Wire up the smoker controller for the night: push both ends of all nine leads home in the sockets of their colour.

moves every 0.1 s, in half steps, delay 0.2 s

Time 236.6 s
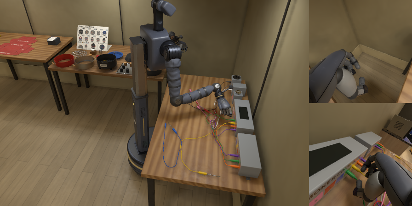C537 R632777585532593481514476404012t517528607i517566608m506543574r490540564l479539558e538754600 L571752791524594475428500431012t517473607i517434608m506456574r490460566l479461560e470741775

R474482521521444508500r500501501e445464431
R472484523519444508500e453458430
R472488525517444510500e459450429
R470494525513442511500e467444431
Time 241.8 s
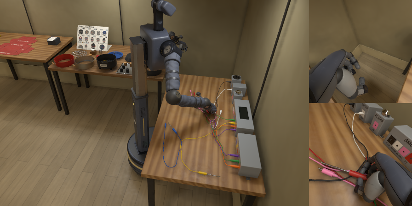C537 R600794615485595527588500548002t517533606i518557608m506544564r490541557l478541552e528712551 L571752791524594475428500431012t517473607i517434608m506456574r490460566l479461560e470741775

R515464464491500495500r500501499
R514456455498512500500
R518452438499530506500
R517454422499542510500e445516511
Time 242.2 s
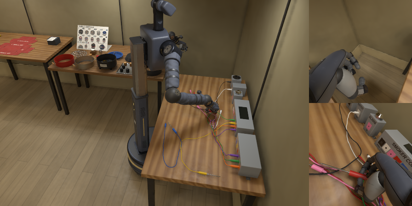C537 R604787607490598518588500547002t517534606i518557608m506545563r490543556l478542551e527708549 L571752791524594475428500430012t517473607i517434608m506456574r490460566l479461560e470741775

R514460414501552512500t502508496i502490495e430546529
R510466409503556510500t502510495i502489494e439546534
R507472405503558508500t502511494i503488493e451546537
R505478403503558506500t502513493i503487492e459538532
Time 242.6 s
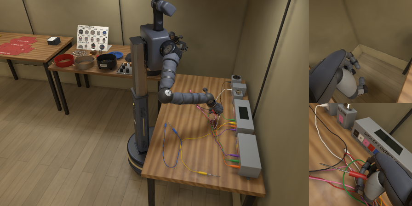C537 R607777589490597522599507514002t517534606i518557608m506545563r490543556l478542551e515710551 L571752791524594475428500431012t517473607i517434608m506456574r490460566l479461560e470741775

R501482405504558502500t502514492i503486491
R495486406502558498500i503485491
R492488408500558496500
R488490411499556492500
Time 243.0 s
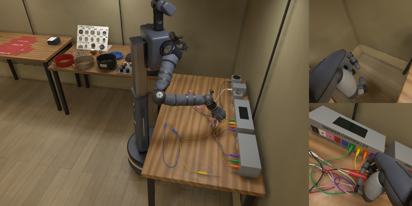C537 R608773568499596528595510470001t518534606i519557608m506545563r490543556l478542551e506717558 L571752791524594475428500431012t517473607i517434608m506456574r490460566l479461560e470741775

R486494413495556488500
R482498417491556489500
R481502421489556487500
R477506426487554485500
